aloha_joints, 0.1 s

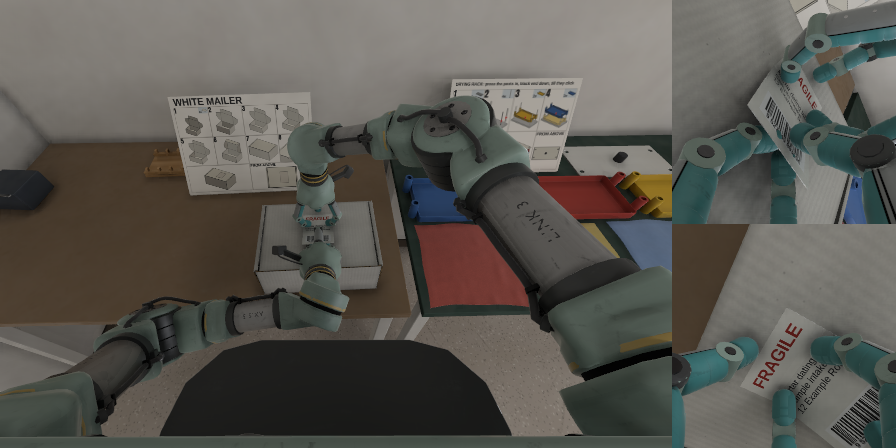R joints 89 -6 -123 56 124 -71 -103, 579 46 135, 7 0 -100, -100 -5 -7, 42, tips 0 -29 146, 26 15 146, -25 14 146. L joints 35 18 -79 115 17 -118 -60, 495 39 143, 86 6 -50, 50 4 87, 8, tips 0 13 146, 9 -6 146, -10 -6 146. Torso joints 493. Base. Head 0 52. Camera 102 1 721, 61 0 -79, 0 -100 0
[0.606, 0.308, -1.376, 2.004, 0.301, -2.053, -1.054, 0.05, 0.000, 0.013, 0.146, 0.009, -0.006, 0.146, -0.010, -0.006, 0.146, 1.545, -0.109, -2.142, 0.971, 2.170, -1.245, -1.805, 0.30, 0.000, -0.029, 0.146, 0.026, 0.015, 0.146, -0.025, 0.014, 0.146, 0.493, 0.000, 0.000, 0.000, -0.001, 0.907]

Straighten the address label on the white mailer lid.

[0.606, 0.309, -1.376, 2.004, 0.301, -2.054, -1.054, 0.10, 0.000, 0.016, 0.146, 0.013, -0.008, 0.146, -0.012, -0.007, 0.146, 1.544, -0.111, -2.144, 0.970, 2.168, -1.245, -1.805, 0.30, 0.000, -0.029, 0.146, 0.026, 0.015, 0.146, -0.026, 0.014, 0.146, 0.493, 0.000, 0.000, 0.000, -0.001, 0.907]
